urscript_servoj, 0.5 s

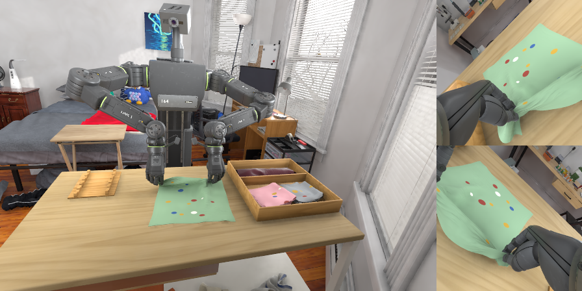R joints 89 32 -117 105 62 -62 88, 473 -94 43, -34 2 -94, 94 -6 -34, 0, tips 13 39 103, 19 46 107, 1 42 104, -11 39 102, -23 40 92. L joints 76 35 -99 101 58 -71 74, 494 99 48, -34 0 -94, -94 0 34, 0, tips 13 -31 106, 18 -43 106, 2 -41 106, -11 -38 102, -23 -40 92. Torso joints 732. Base. Camera 1226 -97 499, -89 26 -37, 25 96 8
servoj([1.5564, 0.5508, -2.0389, 1.8333, 1.0887, -1.0829, 1.5408]) # right
rq_move(255) # right
set_thumb([0.013, 0.039, 0.103]) # right
set_index([0.019, 0.046, 0.107]) # right
set_middle([0.001, 0.042, 0.104]) # right
set_ring([-0.011, 0.039, 0.102]) # right
set_little([-0.023, 0.040, 0.092]) # right
servoj([1.3332, 0.6107, -1.7221, 1.7600, 1.0161, -1.2311, 1.2844]) # left
rq_move(255) # left
set_thumb([0.013, -0.031, 0.106]) # left
set_index([0.018, -0.043, 0.106]) # left
set_middle([0.002, -0.041, 0.106]) # left
set_ring([-0.011, -0.038, 0.102]) # left
set_little([-0.023, -0.040, 0.092]) # left
set_torso([0.732])
set_base([0.000, 0.000, 0.0000])

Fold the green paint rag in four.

servoj([1.5366, 0.5659, -2.0595, 1.9176, 0.9483, -1.1062, 1.6608]) # right
set_thumb([0.018, 0.072, 0.079]) # right
set_index([0.015, 0.019, 0.092]) # right
set_middle([0.004, 0.033, 0.099]) # right
set_little([-0.023, 0.041, 0.092]) # right
servoj([1.3133, 0.6299, -1.7464, 1.8192, 0.9049, -1.2092, 1.3378]) # left
set_thumb([0.019, -0.075, 0.077]) # left
set_index([0.014, -0.017, 0.091]) # left
set_middle([0.005, -0.027, 0.098]) # left
set_base([0.000, 0.000, -0.0001])
